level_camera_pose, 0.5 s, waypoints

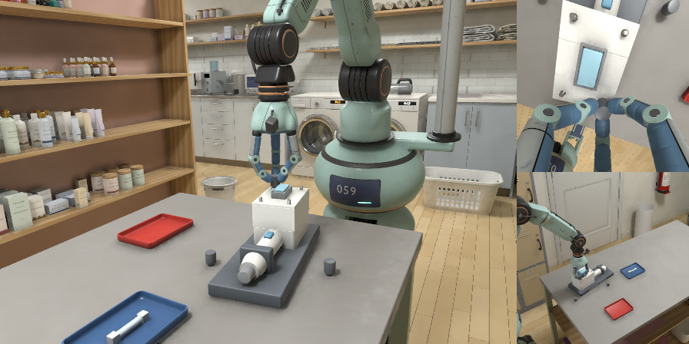R 28 212 767, 0 100 0, -82 0 57, 13, tips 0 -14 145, 12 7 145, -13 7 145. Base. Camera 1145, -1 26 97, 100 3 0
R507553442500600500418500557013t500500500i500500500m500500500 B500500500

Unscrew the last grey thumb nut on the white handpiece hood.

R507553442500600500416500445015t500523486i471484477m529483477
